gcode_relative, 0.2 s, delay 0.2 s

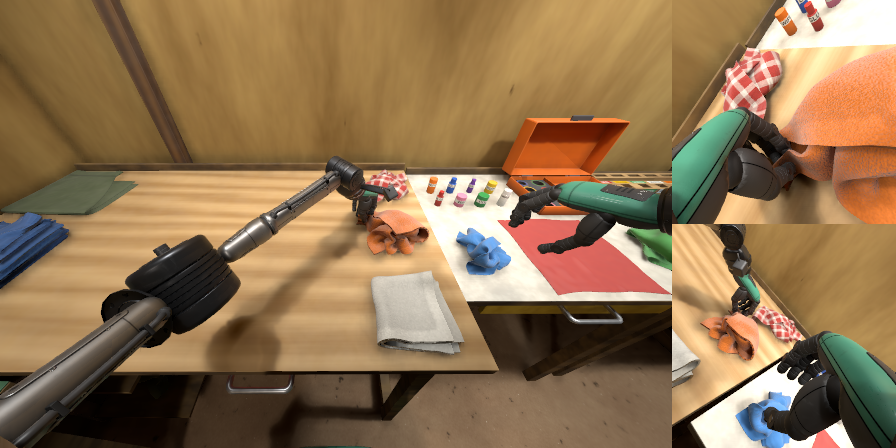R 444 -339 992, 26 14 -96, 84 46 30, 42, tips 15 19 124, 21 75 125, 4 76 125, -12 76 122, -28 78 109. L 669 -84 836, 1 0 -100, -84 54 0, 1, tips 16 -43 122, 22 -59 125, 4 -60 125, -13 -55 122, -27 -57 109. Base. Head 0 32. Camera 164 0 1261, 75 0 -66, 0 -100 0

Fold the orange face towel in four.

T1 G91 G1 X-0.8 Y6.0 Z-0.5 A0.1 B0.0 C-1.3 S44.3
T2 G91 G1 X-2.0 Y5.7 Z10.6 A0.0 B0.0 C0.0 S0.0
T2 M100 (middle) 0.5 1.0 -0.5
